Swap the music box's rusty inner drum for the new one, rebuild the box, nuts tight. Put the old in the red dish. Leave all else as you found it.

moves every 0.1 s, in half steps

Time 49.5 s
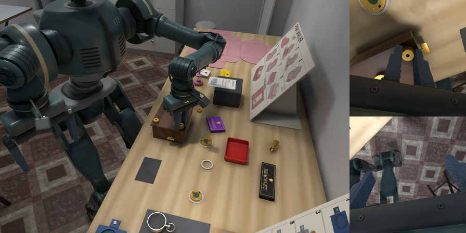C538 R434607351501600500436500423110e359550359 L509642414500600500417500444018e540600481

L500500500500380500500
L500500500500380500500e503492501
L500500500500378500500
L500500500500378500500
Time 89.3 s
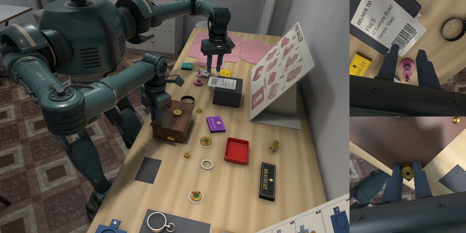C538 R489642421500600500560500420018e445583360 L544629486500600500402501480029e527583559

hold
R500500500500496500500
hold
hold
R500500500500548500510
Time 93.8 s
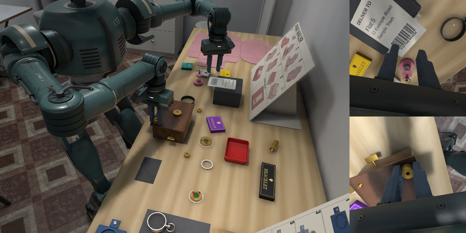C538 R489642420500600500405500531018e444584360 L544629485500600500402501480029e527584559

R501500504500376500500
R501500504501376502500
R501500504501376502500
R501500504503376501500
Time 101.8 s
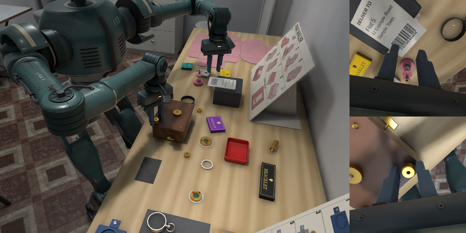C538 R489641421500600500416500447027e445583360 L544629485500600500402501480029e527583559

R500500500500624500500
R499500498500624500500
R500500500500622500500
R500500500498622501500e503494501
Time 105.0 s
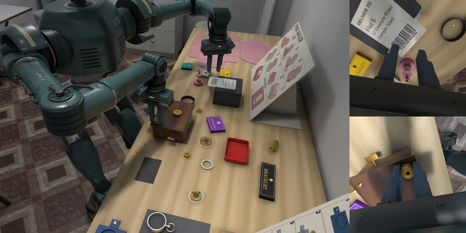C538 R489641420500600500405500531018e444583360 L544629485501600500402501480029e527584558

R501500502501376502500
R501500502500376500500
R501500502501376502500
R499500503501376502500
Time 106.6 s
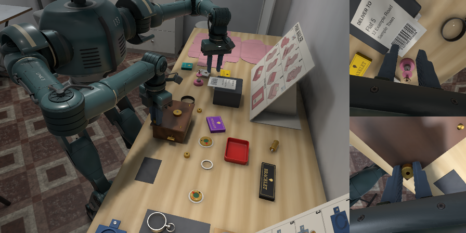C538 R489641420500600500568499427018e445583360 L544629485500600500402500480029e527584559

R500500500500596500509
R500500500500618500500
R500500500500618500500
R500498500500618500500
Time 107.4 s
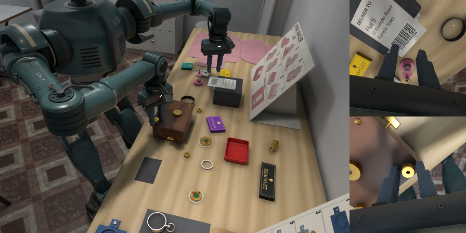C538 R489641421500600500420500440027e445583360 L544629485500600500402501480029e527583559

R500500500500620500500
R500500500499618498500
R500500500499618498500e500496500
R500500500500618500500
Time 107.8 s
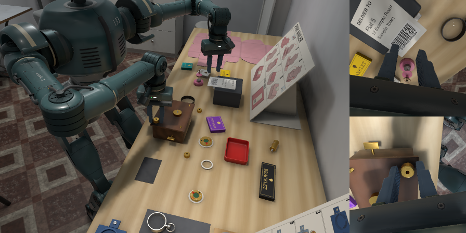C538 R489641421500600500402500521027e444584360 L544629485500600500402501480029e527583559

R500500500500618500500
R500500500500618500500
R500500500500618500500
R500500500500620500500
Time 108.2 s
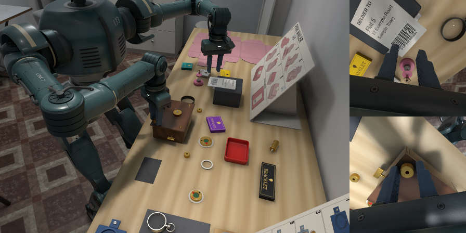C538 R489641421500600500451500587027e444584360 L544629485500600500402501480029e527583559

R500500500500620500500
R500500500500618500500
R500500500500618500500
R500500500500618500500e503494503
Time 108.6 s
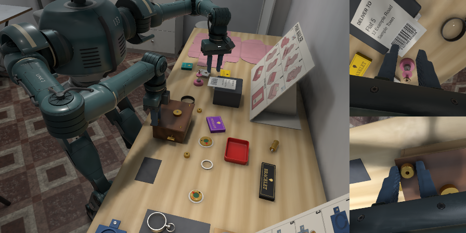C538 R489641421500600500523500597027e444585360 L544629485500600500402501480029e527583559

R500500500500618500500
R500500500500618500500
R500500500500604500482
R500500500500526500500
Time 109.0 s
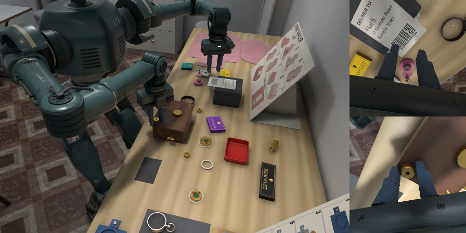C538 R489641421500600500589500546022e444584359 L544629485500600500402501480029e527584558

R500500500500438500500
R501500502500390500500
R501500502500382500500
R501500502500382500500
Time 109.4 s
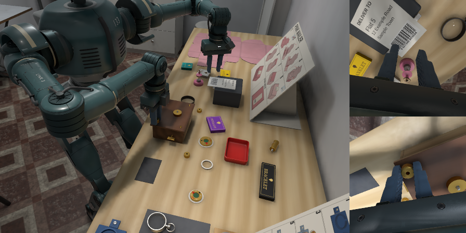C538 R489641420500600500534500594018e444584360 L544629485501600500402501480029e527584558

R501500502500382500500
R501500502500382500500
R501500502500382500500
R501500502500382500500
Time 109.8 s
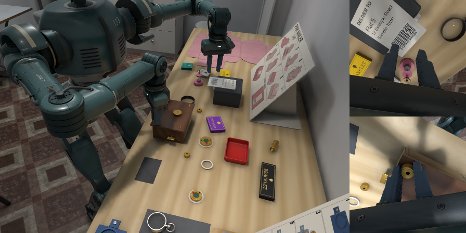C538 R489641420500600500452500588018e444584360 L544629485500600500402501480029e527584558

R501500502500382500500
R501500502500382500500
R501500502500382500500
R501500502501382502500
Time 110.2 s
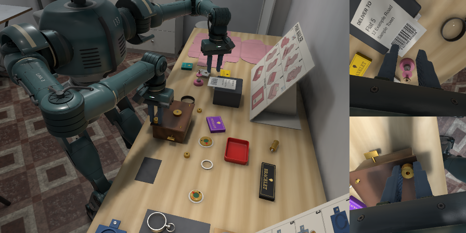C538 R489641420500600500403500523018e444584360 L544629485500600500402501480029e527584558

R501500502501382502500e503492501
R501500502502382499500
R501500502502382499500
R500500500500382500500
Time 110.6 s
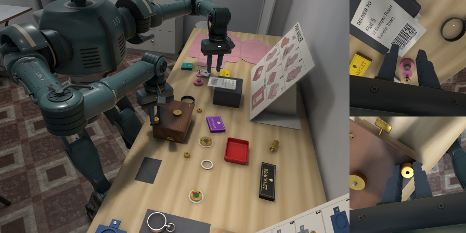C538 R489641421500600500418500442018e444583360 L544629485501600500402501480029e527583559

R501500502500382500500
R501500502500382500500
R500500500500380500500
R500498500500380500500
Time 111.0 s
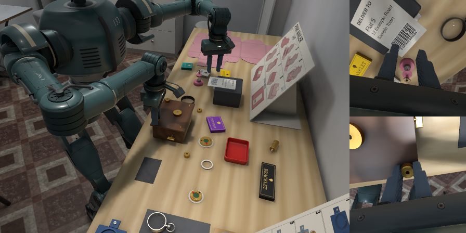C538 R489641420500600500490500400018e444583360 L544629485500600500402501480029e527583559

R500498500500380500500
R501496502500378500500
R501498502500386500500
R501498502500426500500
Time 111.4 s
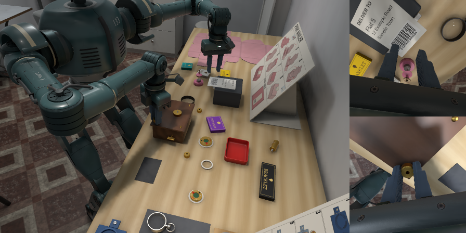C538 R489641420500600500565500424018e444583360 L544629485500600500402501480029e527583559

hold
hold
R500500500500500500500
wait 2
R500490500
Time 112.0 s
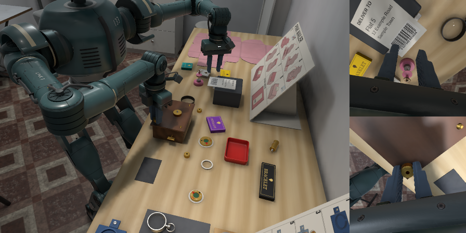C538 R489640421500600500570500428018e444583360 L544629485500600500402501480029e527583559

R501480497500504500500
R505464488500526500500
R510458472500554500500
R517468442500582500500e473474481
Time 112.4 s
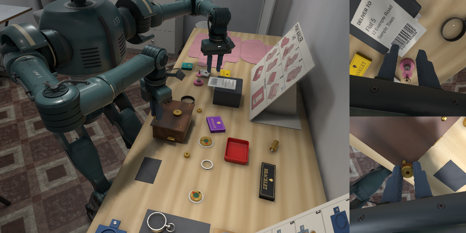C538 R490635419501600500560500420018e443580359 L544629485500600500402500480029e527583559

R524490419500602500500
R527514414500610500500
R522536426500612500500
R514566453500610500500
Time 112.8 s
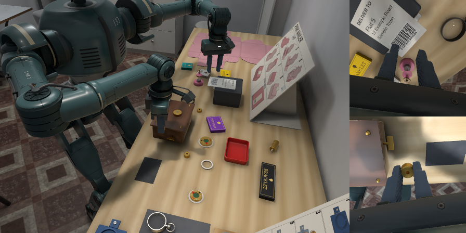C538 R495636402500600500482500402018e436579354 L544629485500600500402501480029e527583559

R508588479500608500500
R501592496500594500500
R500578500500572500500
R500560500500542500500
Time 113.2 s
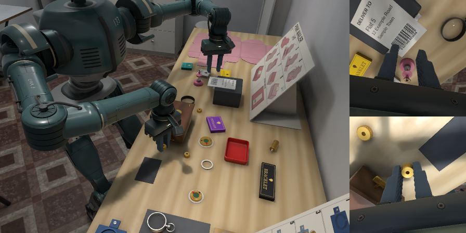C538 R495654399500600500425500434018e436589354 L544629485500600500402501480029e527583559

R500542500
R500522500
hold
hold
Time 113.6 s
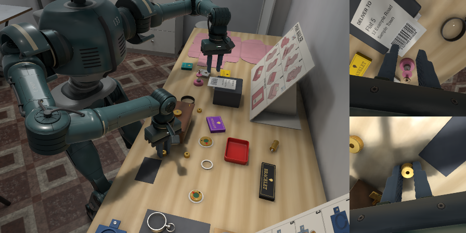C538 R495659399500600500420500439018e436592354 L544629485501600500402501480029e527583559

hold
R500500500
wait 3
R500500500500500500510
hold
hold
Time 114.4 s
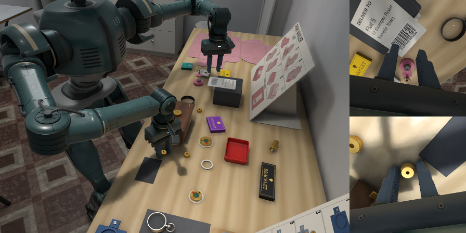C538 R495659399500600500420500439028e436592354 L544629485500600500402500480029e527584559

hold
R500496500
R500484500
R501468502499510498500
R501454502497532499503
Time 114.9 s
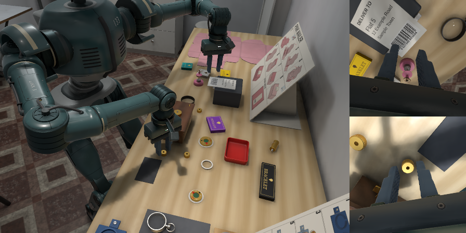C538 R495655399500600500417500444028e436590354 L544629485500600500402501480029e527583559

R500442500498558501500
R500432500500584500500
R501428502500600500500
R501430508500604500500
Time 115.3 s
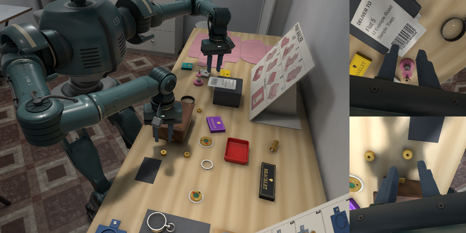C538 R496640399500600500400500501031e436584353 L544629485500600500402501480029e527583559

R501440523500606500500
R501458542500606500500
R503476560500606500500e533478523
R504490570500606500500
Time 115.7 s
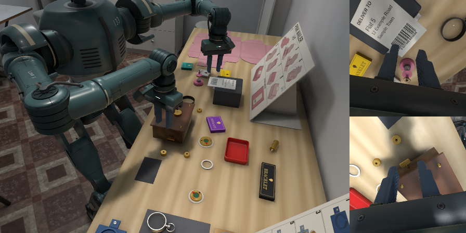C538 R496633409500600500428500570031e440579356 L544629485500600500402501480029e527584558

R504496577500606500500
R504500578500606500500
R504502578500606500500
R504502578500608500500
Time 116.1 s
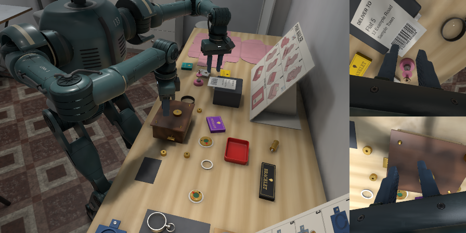C538 R497632425500600500496500600031e450577365 L544629485500600500402501480029e527584558

R504500577500608500500
R504500577500606500500
R504500577499606498500
R504500577499606498500
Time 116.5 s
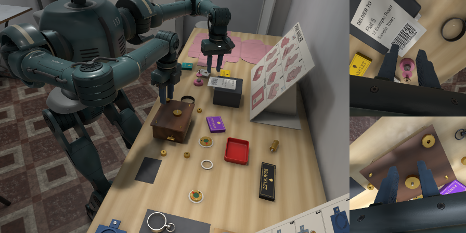C538 R498632441500600499566500575031e458575375 L544629485500600500402501480029e527584558

R503504568500606500500
R501514550502606499500
R502522531500600500500
R501520516500584500500
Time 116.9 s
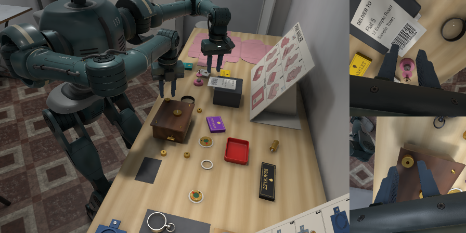C538 R498636451500600500599501512031e464575384 L544629485500600500402501480029e527584558

R502516506500562500500
R500508500499532498500
hold
R500498500500500500500
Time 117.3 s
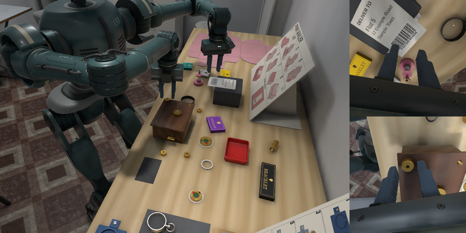C538 R498637451500600499600500492031e464575385 L544629485500600500402501480029e527584558

hold
R500500500
R500504500
R500514500
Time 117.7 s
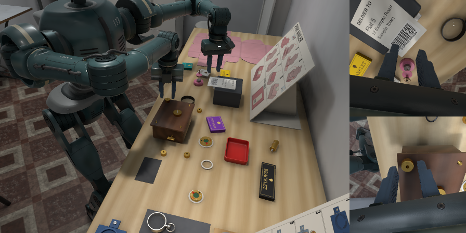C538 R498637451500600500600500492031e464575385 L544629485500600500402501480029e527584558

R500522500
R501524502
R501518502
hold
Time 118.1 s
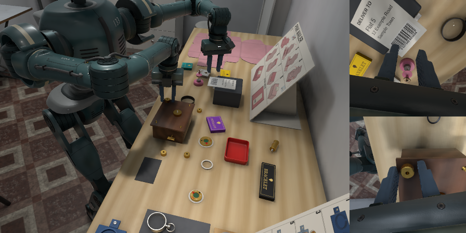C538 R498642452500600500600500492031e464577385 L544629485500600500402501480029e527584558

R500502500500500500469
hold
hold
hold
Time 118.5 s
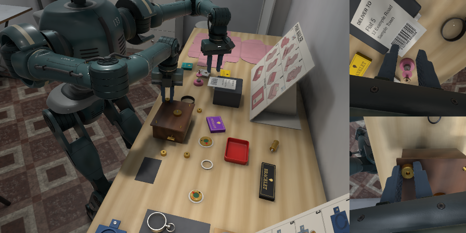C538 R498642452500600500600500492018e464578385 L544629485500600500402501480029e527584558

R502500499502482499500
R502500499502438499500
R501500497500398500500
R501500497500380500500
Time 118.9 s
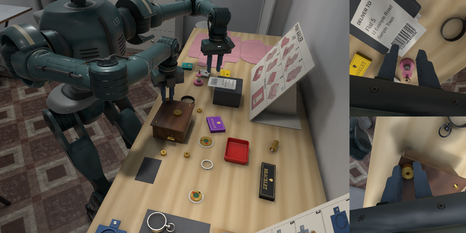C538 R498642452500600500591500541018e464578385 L544629485501600500402501480029e527584558

R502500499500376500500
R502500499500376500500
R502500499500376500500
R502500499500376500500
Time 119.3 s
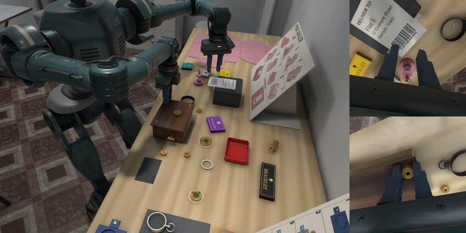C538 R498642451500600500527500596018e464579385 L544629485501600500402501480029e527584558

R502500499500376500500
R503500501500376500500
R503500501502376499500
R503500501502376499500
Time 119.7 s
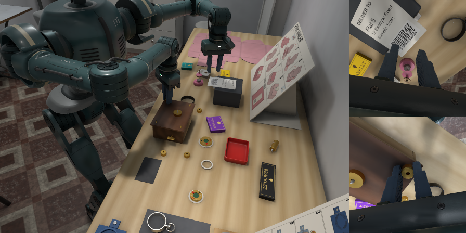C538 R498642451500600500443500582018e464580384 L544629485501600500402501480029e527584558

R503500501500376500500
R503500501500376500500
R501500504503376501500
R501500504503376501500
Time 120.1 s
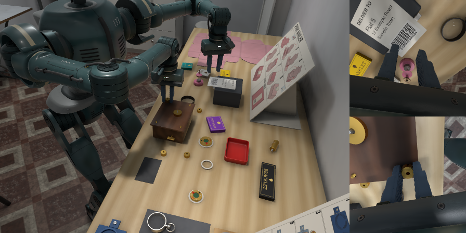C538 R498642451500600500400500509018e464580384 L544629485500600500402501480029e527584558

R501500504503376501500
R499500503501376502500
R499500503501376502500
R499500503501376502500
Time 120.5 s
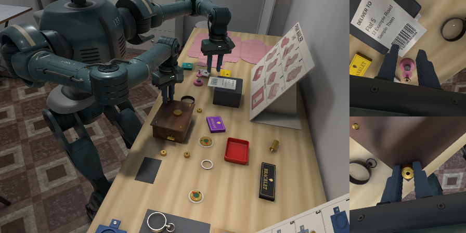C538 R498642451500600500430500428018e464581384 L544629485500600500402500480029e527584558

R499500503501376502500
R497500503501378502500
R496500501501378502500
R496500501501376502500
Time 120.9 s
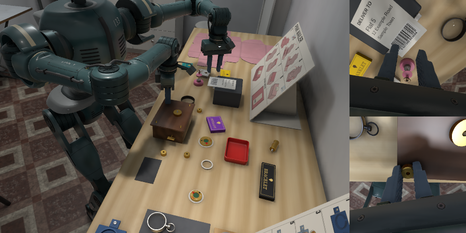C538 R498642451500600500511500401018e464581384 L544629485500600500402500480029e527584558

R498500501501376502500
R498500501501378502500
R500500500500396500500
R499500498500440500500
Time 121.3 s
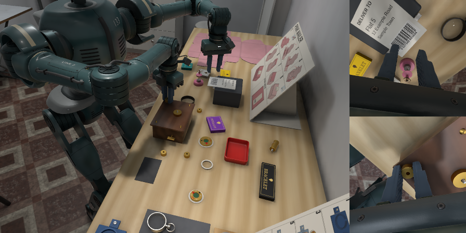C538 R498642452500600500578500437018e464582384 L544629485500600500402501480029e527584558

hold
hold
R499500498500550500510
R499500498500598500509
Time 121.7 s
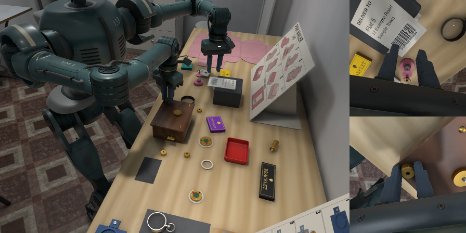C538 R498642452500600500572500431021e464582384 L544629485500600500402500480029e527584558

R500500500500622500500
R500500500500624500500
R500500500500624500500
R500500500500624500500
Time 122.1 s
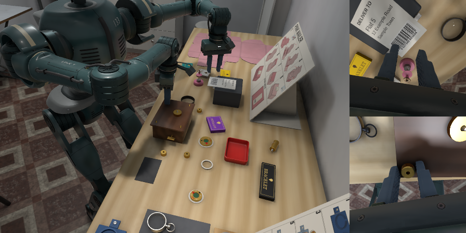C538 R498642451500600500482500402027e464581384 L544629485500600500402501480029e527584558

R500500500500624500500
R500500500500624500500
R500500500500624500500
R500500500500624500500
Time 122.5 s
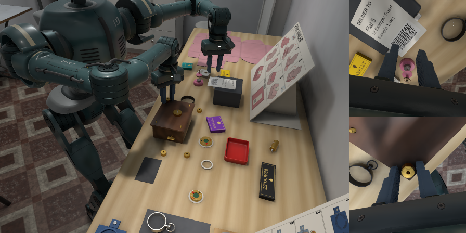C538 R498642451500600500412500452027e464581384 L544629485500600500402501480029e527584558

R500500500500622500500
R500500500500622500500
R500500500500624500500
R500500500500624500500
